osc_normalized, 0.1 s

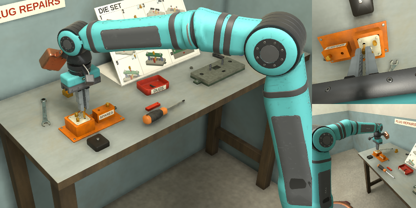R 670 383 92, -1 0 -100, -14 99 0, 7. Base. Camera -375 789 801, 71 -46 -54, -54 -84 0

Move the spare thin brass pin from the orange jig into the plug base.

[0.001, 0.001, -0.008, 0.000, 0.000, 0.000, 1.00, 0.000, 0.000, 0.000]
